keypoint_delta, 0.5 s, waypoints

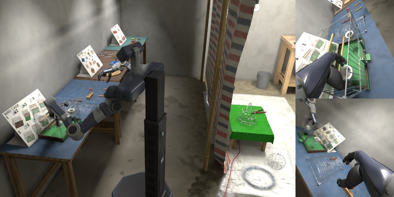R -399 925 2147, -40 91 -12, -86 -42 -28, 57, tips 15 11 124, 23 83 126, 6 83 126, -10 40 66, -22 40 59. L -670 1042 1649, 2 100 -7, 26 -7 -96, 57, tips 14 -11 124, 24 -83 125, 7 -82 125, -10 -41 63, -22 -39 56. Base. Camera 1185, 0 46 89, 100 1 0

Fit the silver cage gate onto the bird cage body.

R500500500t500500500i500500500m500500500r500500500l500500500 L500439500501500496499500504t500500500i500500500m500499500r500500503l501500503 B500500500
